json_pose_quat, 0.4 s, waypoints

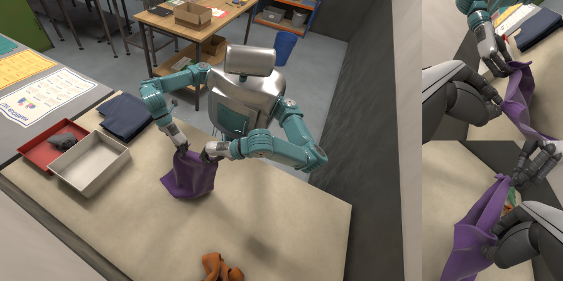R 577 -39 1013, 2 3 -100, 24 97 4, 3, tips 18 41 122, 21 58 124, 4 59 124. L 577 108 1070, 6 -16 -99, -34 92 -17, 0, tips 12 -43 122, 21 -57 126, 4 -52 123. Base. Camera 923 282 1684, -55 -29 -79, -54 84 7
{"right": {"position": [0.577, -0.039, 1.013], "rotation": [0.007, 0.118, 0.993, 0.017], "gripper": 0.003, "thumb": [0.018, 0.041, 0.122], "index": [0.021, 0.058, 0.124], "middle": [0.004, 0.059, 0.124]}, "left": {"position": [0.577, 0.108, 1.070], "rotation": [0.016, -0.174, 0.981, -0.085], "gripper": 0.000, "thumb": [0.012, -0.043, 0.122], "index": [0.021, -0.057, 0.126], "middle": [0.004, -0.052, 0.123]}, "base": [0.000, 0.000, 0.000]}

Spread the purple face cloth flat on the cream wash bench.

{"right": {"position": [0.553, -0.040, 1.007], "rotation": [0.003, 0.104, 0.994, 0.018], "gripper": 0.000, "thumb": [0.018, 0.053, 0.117], "index": [0.020, 0.049, 0.121], "middle": [0.004, 0.055, 0.122]}, "left": {"position": [0.553, 0.110, 1.060], "rotation": [0.010, -0.163, 0.984, -0.069], "thumb": [0.017, -0.056, 0.117], "index": [0.020, -0.044, 0.120], "middle": [0.004, -0.050, 0.122]}}
